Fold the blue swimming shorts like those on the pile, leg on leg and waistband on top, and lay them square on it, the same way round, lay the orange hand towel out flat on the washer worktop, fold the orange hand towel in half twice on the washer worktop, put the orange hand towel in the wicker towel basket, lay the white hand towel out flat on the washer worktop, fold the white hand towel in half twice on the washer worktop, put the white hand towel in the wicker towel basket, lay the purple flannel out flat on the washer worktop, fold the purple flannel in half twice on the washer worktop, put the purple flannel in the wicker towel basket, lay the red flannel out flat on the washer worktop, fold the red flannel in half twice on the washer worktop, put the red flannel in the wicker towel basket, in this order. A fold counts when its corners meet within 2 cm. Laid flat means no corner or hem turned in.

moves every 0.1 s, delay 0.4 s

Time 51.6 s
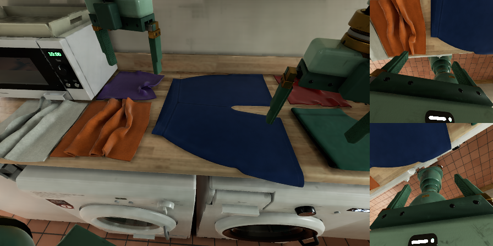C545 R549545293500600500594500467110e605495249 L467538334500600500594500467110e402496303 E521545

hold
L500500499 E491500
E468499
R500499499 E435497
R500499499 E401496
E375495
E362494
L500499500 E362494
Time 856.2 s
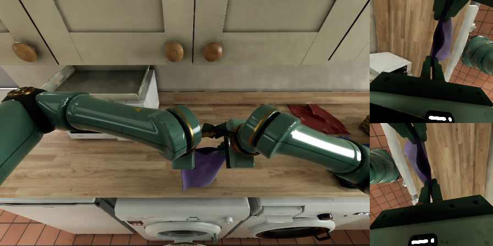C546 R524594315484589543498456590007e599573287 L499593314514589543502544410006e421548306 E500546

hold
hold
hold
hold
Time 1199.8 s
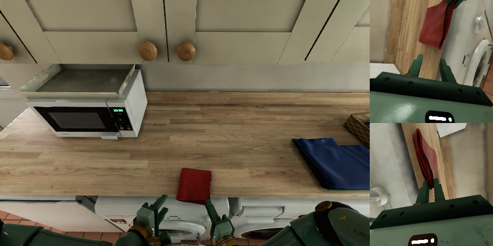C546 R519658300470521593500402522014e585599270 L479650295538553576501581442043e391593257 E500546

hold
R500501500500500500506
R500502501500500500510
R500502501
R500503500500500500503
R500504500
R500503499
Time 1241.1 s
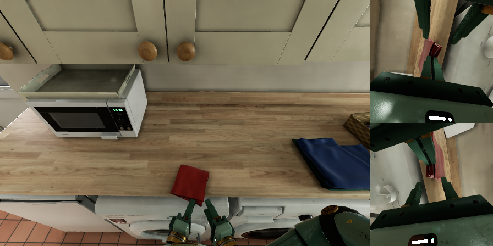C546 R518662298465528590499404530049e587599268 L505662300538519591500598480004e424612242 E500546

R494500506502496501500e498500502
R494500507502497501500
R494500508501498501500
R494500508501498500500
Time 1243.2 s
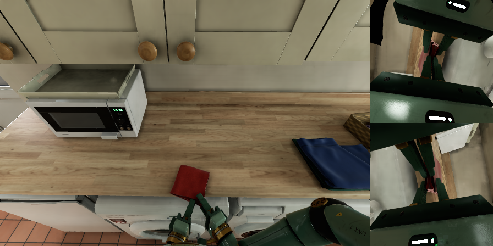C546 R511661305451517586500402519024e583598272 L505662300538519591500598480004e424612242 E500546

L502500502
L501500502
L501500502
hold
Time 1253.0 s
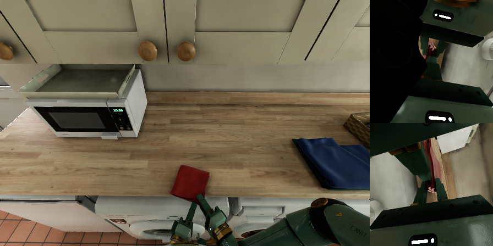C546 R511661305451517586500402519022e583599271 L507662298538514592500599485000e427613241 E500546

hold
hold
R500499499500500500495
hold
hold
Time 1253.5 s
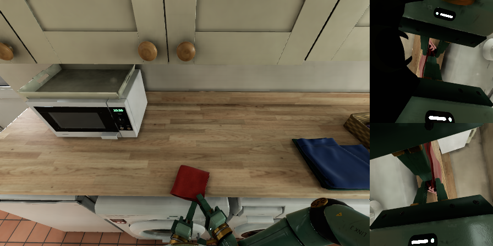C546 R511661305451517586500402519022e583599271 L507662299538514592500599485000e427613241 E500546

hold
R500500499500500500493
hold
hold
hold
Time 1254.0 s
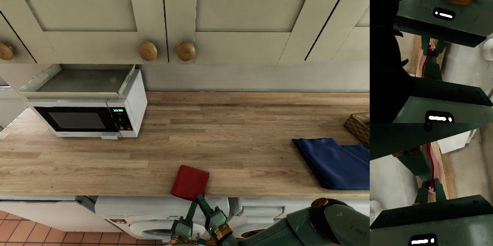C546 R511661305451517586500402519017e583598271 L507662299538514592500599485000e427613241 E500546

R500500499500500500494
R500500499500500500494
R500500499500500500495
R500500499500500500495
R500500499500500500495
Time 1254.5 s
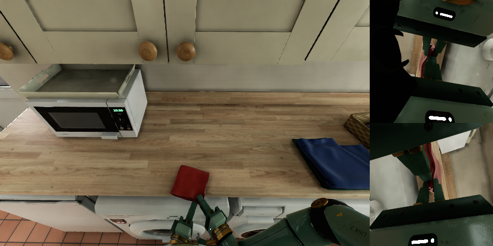C546 R511661305451517586500402519013e583599271 L507662299538514592500599485000e427613241 E500546

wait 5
L497499496499500500510
L494498492498500500508
L491497490496500500500
L488495490494500500506
L486492491492500500500
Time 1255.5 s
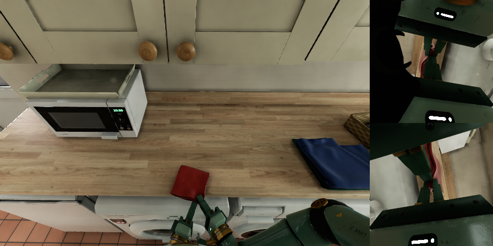C546 R511661305451517586500402519010e583599271 L507662298538514592500599485000e427613240 E500546

L485490494492500500506
L485489496492500500500e476493502
L484489497492500500505
L484490499492500500500
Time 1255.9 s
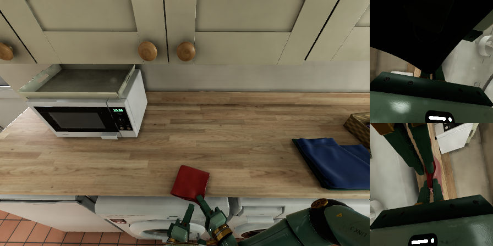C546 R511661305451517586500402519010e583599271 L502660294538521590500597477012e418612238 E500546

L484491500492500500506
L484492501493500500500
L483492501493500500505
L483493501492500500500
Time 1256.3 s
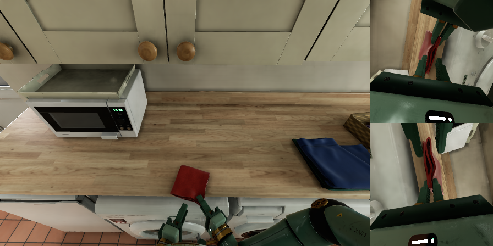C546 R511661305451517586500402519010e583599271 L495656292538532587500594465023e408608238 E500546

L483493502492500500504
L484494503493500500500
L487495503495500500500
L490497502496500500500
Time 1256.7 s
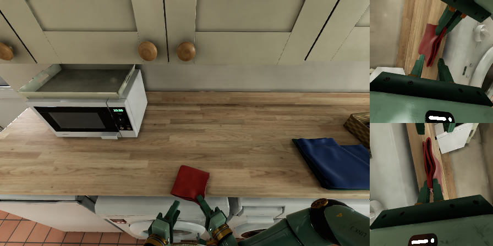C546 R511661305451517586500402519010e583599271 L488652292538542582500589455034e399604238 E500546

L493498502497500500500
L496498501
L499499500500499500503
hold
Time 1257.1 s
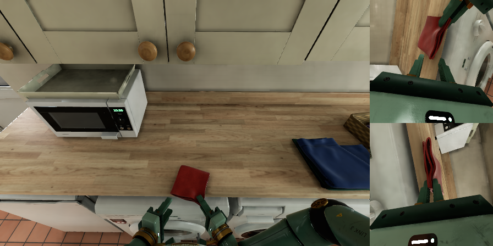C546 R511661305451517586500402519010e583599271 L482650293538550578500584446038e393600240 E500546

L500500500500500500500
L500500500
hold
hold
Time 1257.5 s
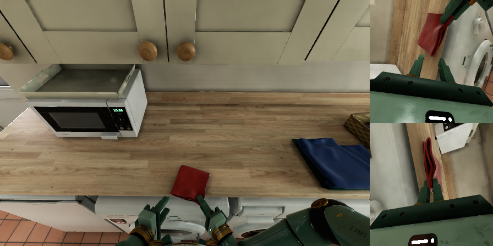C546 R511661305451517586500402519010e583599271 L481650294538551577501583445041e392599240 E500546

R499494502499499497500 L496497500498500500500
R498487504498498494500e512490507 L492493501496501499500
R496480507497498492500 L489490503494501499500
R495477509497497491500 L488488503492501499503
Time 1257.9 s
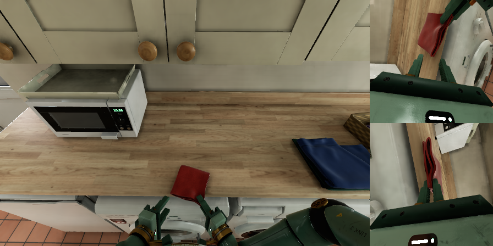C546 R511661305451517586500402519010e583599271 L481650294538551577500583444041e392599240 E500546

R495475511496498492500 L487488503492499501500e486486511
R494475511494498494500 L487488504493498502500
R494475512493498496500 L487489505493497503500
R494476513494499496500 L487490505493496504500
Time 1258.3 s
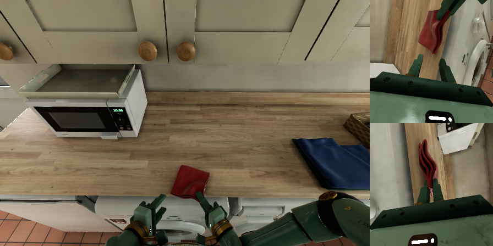C546 R509654307451526583488403523010e588593276 L476646294539557572501578437041e386594242 E500546

R495476513494499496500e504478518 L488490505494496504500
R497476512493499496500e504475518 L488489504494497504503
R500475512493498496500e507473516 L488489505493497504500
R503475512494498496500e509473514 L488490505493497504500
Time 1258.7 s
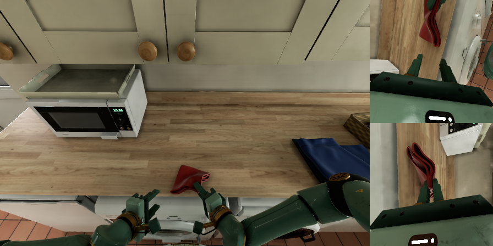C546 R507644312451535580482406530010e591586282 L471642296535565567501572430044e383591245 E500546

R505475513494498496500e509471513 L488490505494497504500
R505474513494498496500e508469512 L487490506494497504500
R504474513494498496500e506467512 L487490506493497504500
R504475513494498496500 L488490505494497504503
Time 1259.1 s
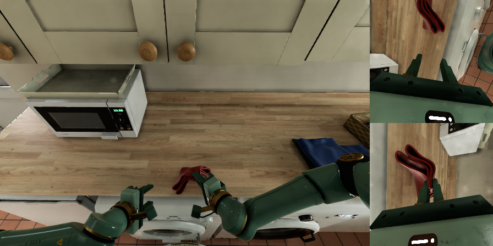C546 R507632317452546574475411539010e595573290 L465637298527574561500564423047e381587248 E500546

R505477512495498496500 L489491505494497504500
R507479510496498496500 L490493504495497504500
R511481507496498497500 L490493504496497503500
R517482505496498497500 L490493504496498503500
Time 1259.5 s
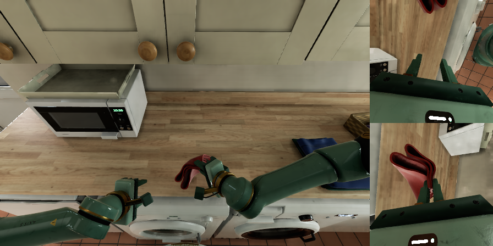C546 R508622323452555569469416545010e598560295 L460632301520581555501556417050e379584252 E500546

R523482503497497498500 L491493504496498503500
R527483501497497498500 L491494503496498504503
R530484499497498498500e527478478 L492494503496498504500
R531486499497498497500e528482474 L492494503496498504504
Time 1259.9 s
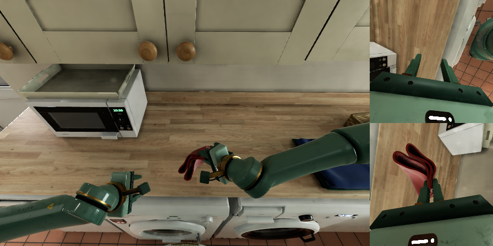C546 R513613326453561564464421549010e603548295 L455630302514586550501550414050e378582254 E500546

R530488499497497497500e527487471 L492495503496498503500
R529490499e526492469 L492495503497499503500
R529491500498498499500e523496468 L492496502497499503500
R528492500498498498500e520495470 L493496502497499503500
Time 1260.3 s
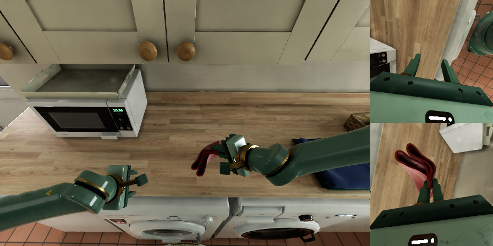C546 R525606326452564560460423550010e615539286 L451627304508589545501545411054e378580257 E500546

R528492499e518497469 L493496503498499502500
R528493499499498499500e516500468 L494496503498499502500
R525495498499498499500e513501471 L495497502498499502500
R522496499e510501476 L496498501498499502503
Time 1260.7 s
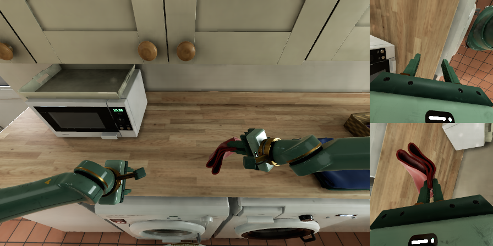C546 R536602326452566557457425551010e623536275 L448625305504591541501541409054e378578259 E500546

R517498499499499499500 L496499501
R512499499 L497499501499499501500
R506499500
R502500500
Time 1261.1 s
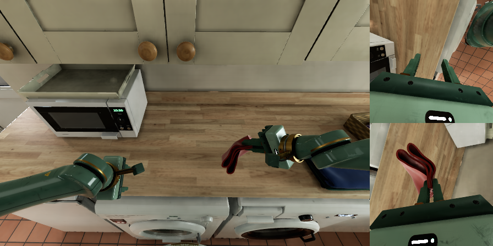C546 R547600326451568555455426551010e630536262 L446624306501592538501538408054e378577261 E500546

hold
hold
hold
hold
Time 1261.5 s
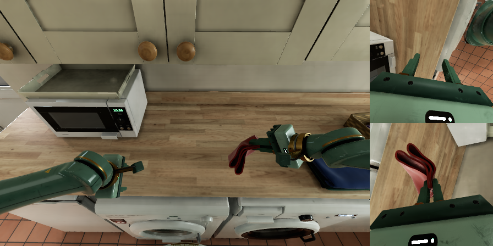C546 R551600326451568555455427551010e632536256 L445624306499593537502537407057e378576261 E500546

hold
hold
B500498500
B500495500
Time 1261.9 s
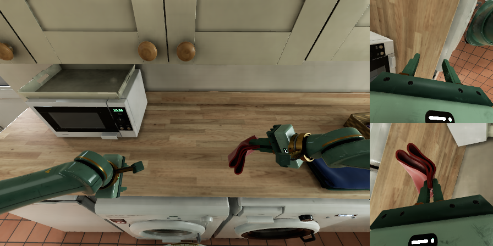C546 R551600326451568555455427551010e632536256 L445624306499593537502537407057e378576261 E500546

B500492500
B500489500
B500485500
B500482500
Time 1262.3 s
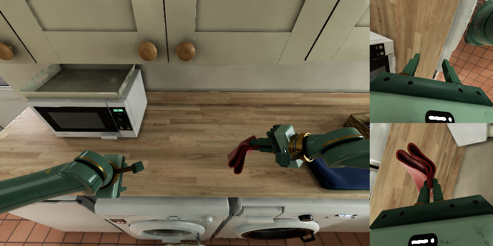C546 R551600326451568555455427551010e633536256 L445624306499593537502537407057e378576261 E500546

B500479500
B499476500
B499473500
B500471500
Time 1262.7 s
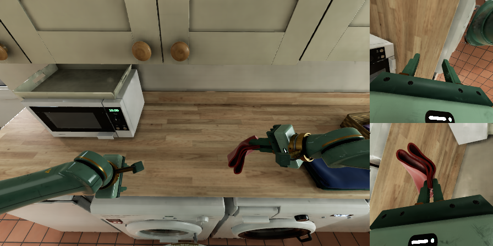C546 R551600326451568555455427551010e632536256 L445624306499593537502537407057e378576261 E500546

B500468500
B500465500
B499462500
B499460500
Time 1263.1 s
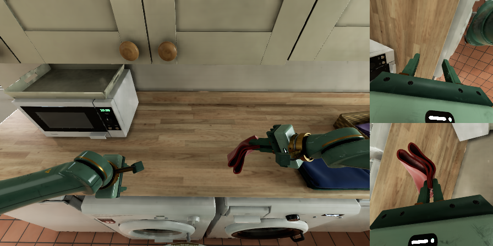C546 R551600326451568555455427551010e631536257 L445624306499593537502537407057e376576261 E500546

B500458500
B500456500
B499454500
B499452500
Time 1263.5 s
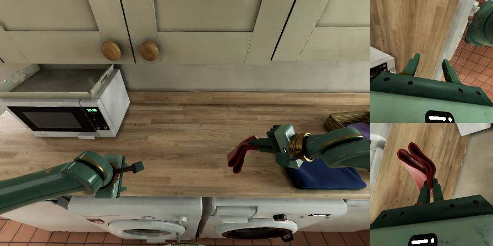C546 R551600326451568555455427551010e632536256 L445624306499593537502537407057e378576261 E500546

B499450500
B499449500
B500448500
B500447500
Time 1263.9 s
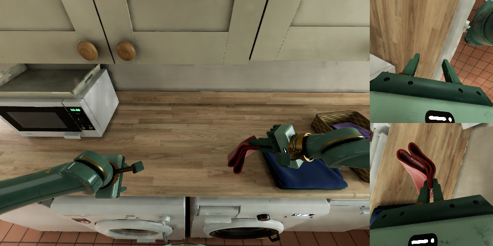C546 R551600326451568555455427551010e632536256 L445624306499593537502537407057e378576261 E500546

B499446500
B499445500
B499444499
B499444499
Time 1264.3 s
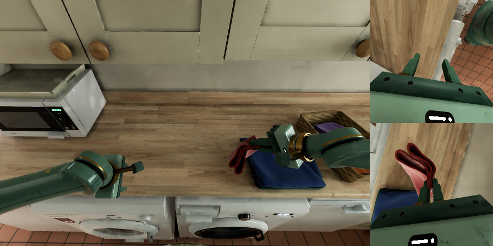C546 R551600326451568555455427551010e632536256 L445624306499593537502537407057e378576261 E500546

B500444500
B500445500
B499445500
B499445500
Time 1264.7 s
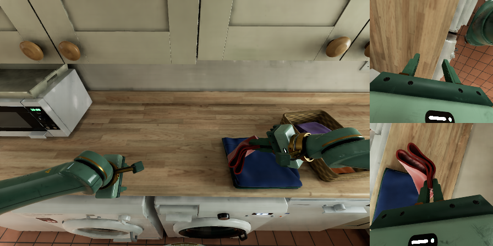C546 R551600326451568555455427551010e632536256 L445624306499593537502537407057e378576261 E500546

B500446500
B500447500
B499448500
B499449500
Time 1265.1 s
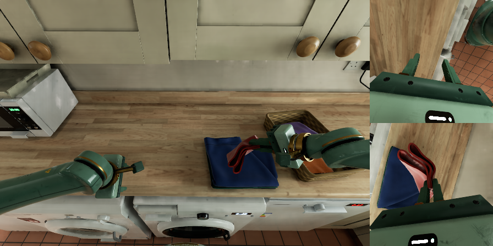C546 R551600326451568555455427551010e632536256 L445624306499593537502537407057e378576261 E500546

B499451500
B499452500
B500454500
B500456500
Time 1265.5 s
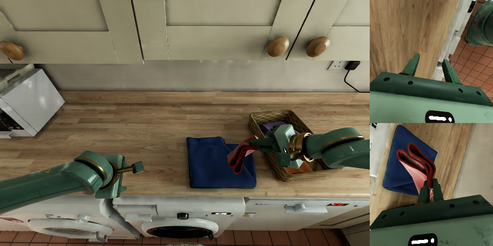C546 R551600326451568555455427551010e632536256 L445624306499593537502537407057e378576261 E500546

B500458500
B499460500
B499463500
B500465500
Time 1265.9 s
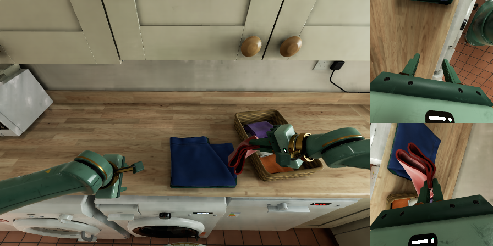C546 R551600326451568555455427551010e632536256 L445624306499593537502537407057e377576261 E500546

B500468500
B499471500
B500474500
B500476500
